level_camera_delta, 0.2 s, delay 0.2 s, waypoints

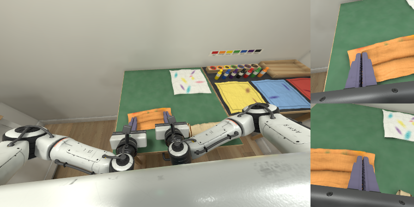R 56 478 273, -6 54 84, 100 0 8, 3. L -107 477 237, -6 54 84, 100 0 7, 3. Base. Head -6 54. Camera 1322, 0 81 58, 100 0 0

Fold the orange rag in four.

R503499499500500500510 L500500500500500500510 B500500500 E499500
